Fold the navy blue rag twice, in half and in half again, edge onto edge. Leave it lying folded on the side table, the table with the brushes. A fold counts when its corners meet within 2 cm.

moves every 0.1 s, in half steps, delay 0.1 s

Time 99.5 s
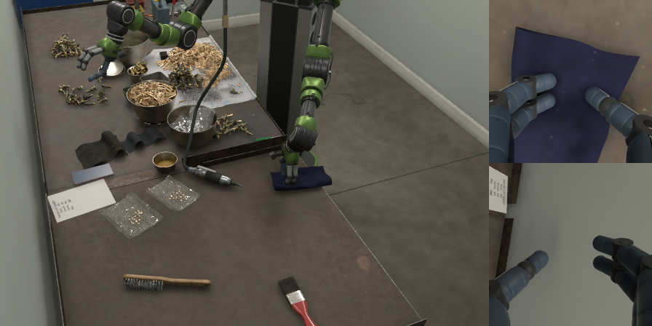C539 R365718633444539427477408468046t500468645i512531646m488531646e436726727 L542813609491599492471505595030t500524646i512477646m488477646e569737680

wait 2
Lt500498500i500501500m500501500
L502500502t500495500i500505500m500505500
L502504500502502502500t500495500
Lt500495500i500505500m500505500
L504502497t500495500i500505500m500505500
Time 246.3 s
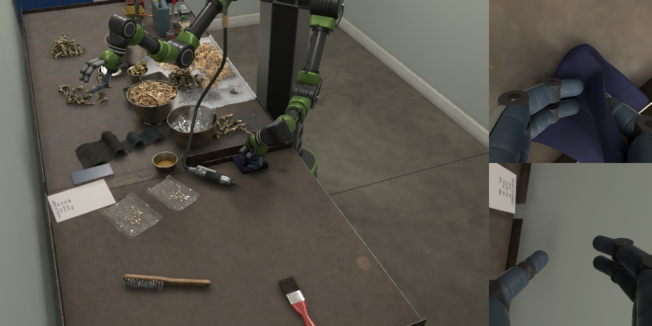C539 R365730633444539427477408468046t500468645i512531646m488531646e433745723 L509814626484598509414482548006t500526645i512503638m488502639e564773694

hold
L500502502
L500504502
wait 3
Lt500514501
Lt500516502
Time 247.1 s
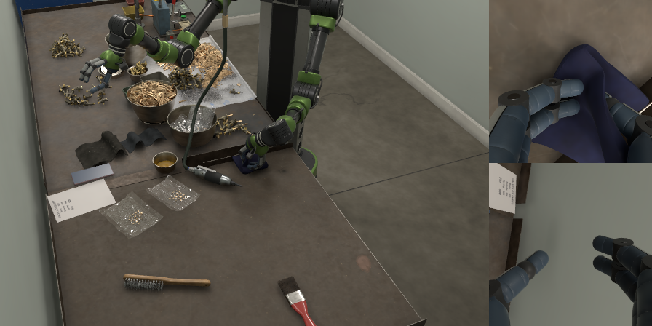C539 R365730633444539427477408468046t500468645i512531646m488531646e433745723 L509814626483598509414481548006t500526645i512503638m488503639e564773694

Lt500516501
Lt500516500
Lt500516499
Lt500513499
Lt500510500
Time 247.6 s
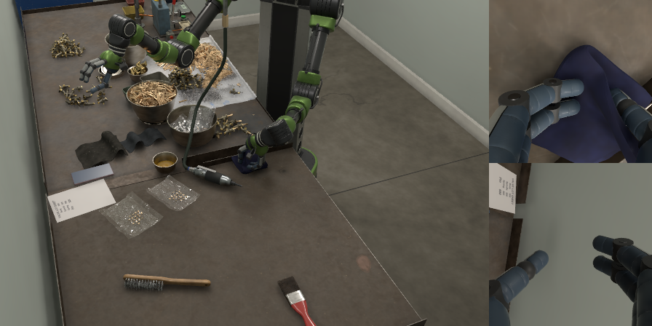C539 R365730633444539427477408468046t500468645i512531646m488531646e433745723 L509815626483598509414481548029t500549647i512504638m488503639e564773694

Lt500509500
Lt500508500
Lt500509499
Lt500509499
L502500502t500508499
